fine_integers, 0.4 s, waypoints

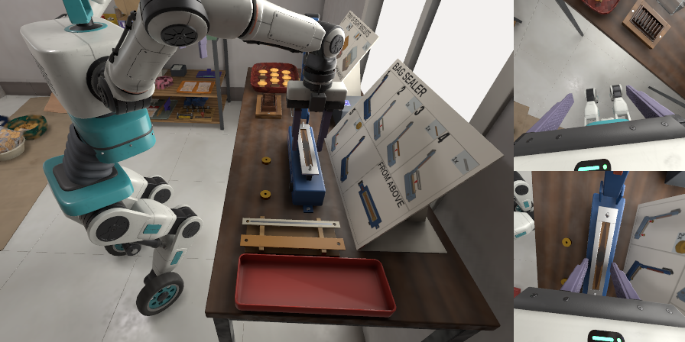R 369 -535 93, 0 0 -100, 72 -70 0, 54. L 373 6 210, 0 0 -100, 0 -100 0, 128. Base. Camera -115 -870 504, 51 55 -66, 74 -67 1
36868,-53509,9267,-28916,-12190,-13,5399,37294,598,21000,31411,5,-1,12800,0,0,0

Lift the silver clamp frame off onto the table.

36867,-53507,8867,-28926,-12202,-31,2799,37285,608,21005,31411,4,0,12800,-13,-2,-3
